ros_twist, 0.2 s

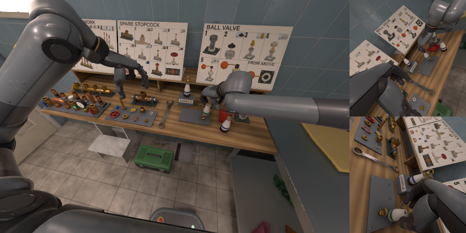R 601 -100 127, 24 -18 -95, 72 69 5, 29, tips 16 24 124, 26 69 124, 6 70 124, -13 40 67. L 464 202 281, -1 0 -100, -83 55 1, 75, tips 17 -1 123, 28 -92 125, 6 -92 125, -13 -40 67. Camera 130 12 516, 68 9 -73, 13 -99 0

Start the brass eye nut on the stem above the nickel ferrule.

right_twist: {linear: {x: 0.027, y: 0.049, z: -0.073}, angular: {x: -0.11, y: -0.12, z: 0.02}}
right_gripper: {position: 0.029}
right_thumb: {thumb_x: 0.000, thumb_y: 0.000, thumb_z: 0.000}
right_index: {index_x: 0.000, index_y: 0.000, index_z: 0.000}
right_middle: {middle_x: 0.000, middle_y: 0.000, middle_z: 0.000}
right_ring: {ring_x: 0.000, ring_y: 0.000, ring_z: 0.000}
left_twist: {linear: {x: 0.000, y: -0.001, z: 0.000}, angular: {x: 0.00, y: 0.00, z: 0.00}}
left_gripper: {position: 0.075}
left_thumb: {thumb_x: 0.000, thumb_y: 0.000, thumb_z: 0.000}
left_index: {index_x: 0.000, index_y: 0.000, index_z: 0.000}
left_middle: {middle_x: 0.000, middle_y: 0.000, middle_z: 0.000}
left_ring: {ring_x: 0.000, ring_y: 0.000, ring_z: 0.000}
